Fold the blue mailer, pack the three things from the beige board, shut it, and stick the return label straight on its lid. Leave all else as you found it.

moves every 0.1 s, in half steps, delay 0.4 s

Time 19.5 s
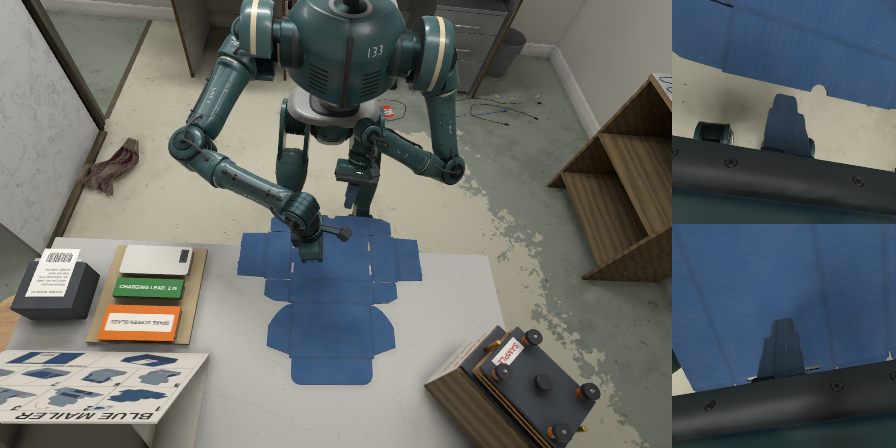C558 R510714351524597500502500400000e434667391 L527717394486588454401483499000e601705425

R500524500500498500500 L489562494494496520500
R501544499 L479618487489494535500
R501546499 L488598476490498528500
R500534500 L497536462e525488507
R500524500 L501486469e506488478
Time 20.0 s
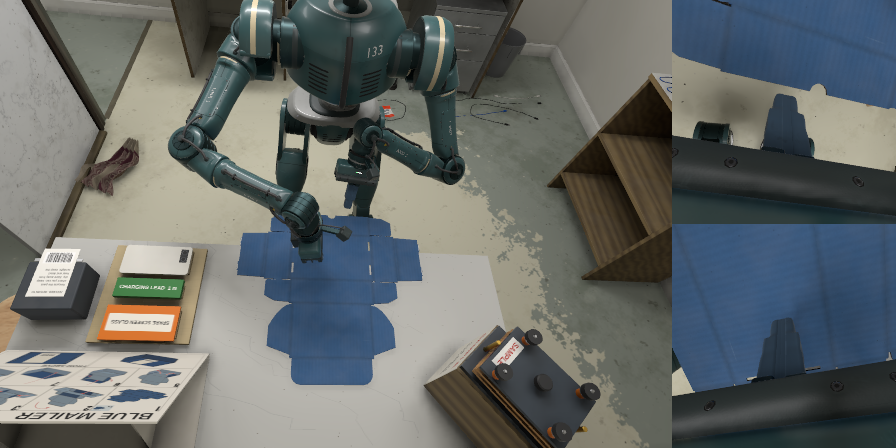C558 R510714351525597500501500400000e433667391 L527717394485588455401483499000e601705426

R500528500 L501464486
L499448496
L497438494501500501500
L499436484
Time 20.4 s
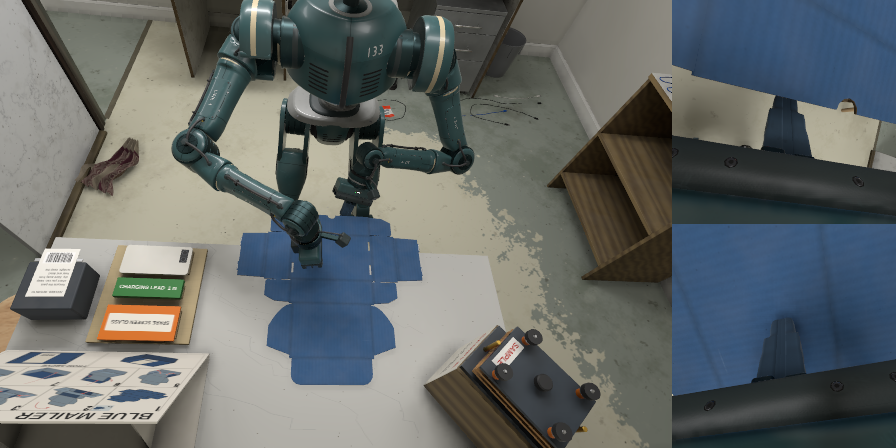C558 R510721350525597500502499400000e434670392 L524733389472581449406466498000e610705436

R499530501 L500440473503502500500
L499446463506502500500
L500454456508502500500e485478451
L500466450513504502500
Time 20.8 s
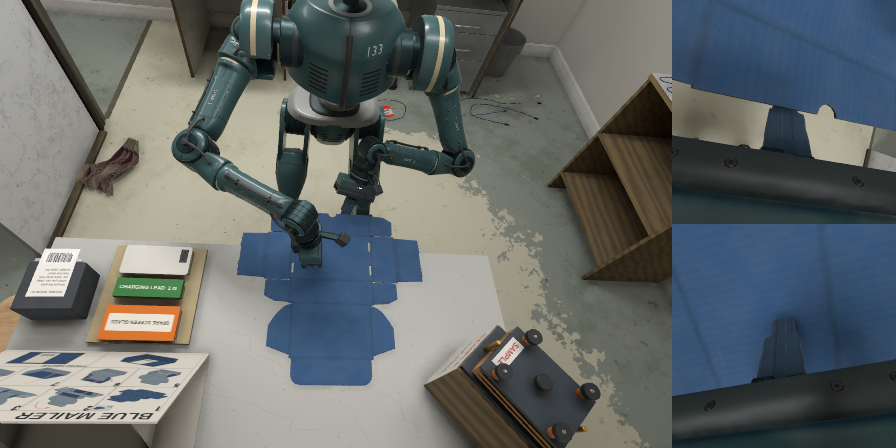C558 R510721350525597499502499400000e434670392 L525724388472582450406466498000e609704432

L501476445515506502500
L502490443520508501500
L502504443524508499500
L503518448528510501500
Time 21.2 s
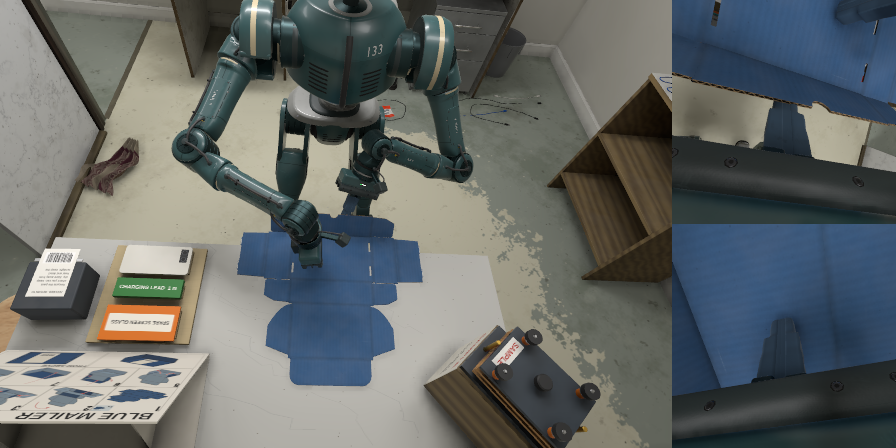C558 R510721350525597499502499400000e434670392 L525713381471584453406466498000e605701423

L500530453532510503500
L501542466530510502500
L502546479523508501500
L502544485
